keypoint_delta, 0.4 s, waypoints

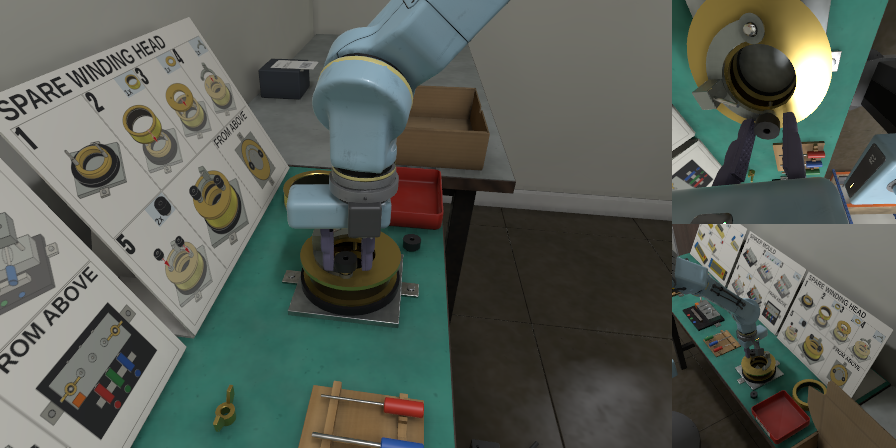R 27 316 398, 0 100 0, 100 0 -1, 31. Camera 1171, 0 56 83, 100 1 0

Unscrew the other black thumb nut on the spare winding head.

R494501489516499534486499463
